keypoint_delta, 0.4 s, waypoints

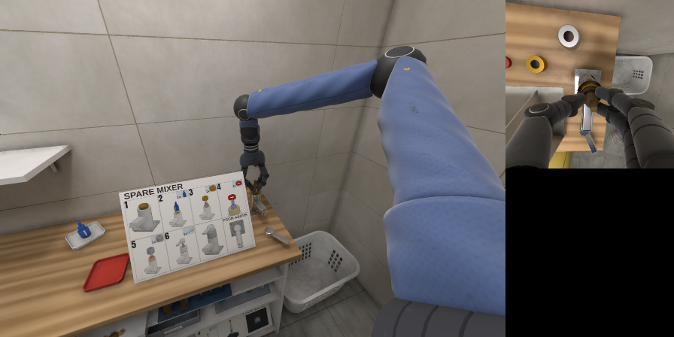R 7 469 707, 7 100 4, 94 -8 33, 14, tips 0 -18 176, 15 19 178, -15 19 178. Base. Camera 615, 0 48 88, 100 0 0

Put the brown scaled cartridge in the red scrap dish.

R500476500513500505486502496t500506498i500494498m500495498 B500500500
